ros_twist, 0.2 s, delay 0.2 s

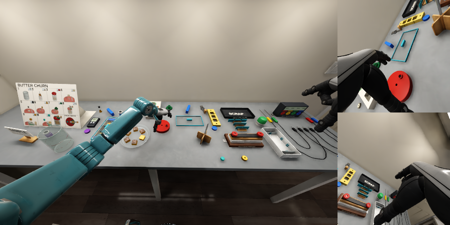R 422 -359 401, 35 -9 -93, 92 -13 36, 72, tips 15 -12 123, 16 106 124, 6 44 74. L 590 109 106, 3 -1 -100, -88 48 -3, 96, tips 15 26 116, 21 -119 116, 4 -120 117. Base. Head 8 40. Camera 121 11 598, 76 10 -65, 13 -99 0

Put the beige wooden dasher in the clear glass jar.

right_twist: {linear: {x: 0.000, y: 0.000, z: 0.000}, angular: {x: 0.00, y: 0.00, z: 0.00}}
right_gripper: {position: 0.072}
right_thumb: {thumb_x: 0.000, thumb_y: 0.000, thumb_z: 0.000}
right_index: {index_x: 0.000, index_y: 0.000, index_z: 0.000}
right_middle: {middle_x: 0.000, middle_y: 0.000, middle_z: 0.000}
left_twist: {linear: {x: 0.025, y: 0.010, z: -0.017}, angular: {x: -0.01, y: 0.04, z: 0.02}}
left_gripper: {position: 0.096}
left_thumb: {thumb_x: 0.000, thumb_y: 0.000, thumb_z: 0.000}
left_index: {index_x: 0.000, index_y: 0.000, index_z: 0.000}
left_middle: {middle_x: 0.000, middle_y: 0.000, middle_z: 0.000}
cmd_vel: {linear: {x: 0.000, y: 0.000}, angular: {z: 0.00}}
head: {pan: 0.00, tilt: 0.00}
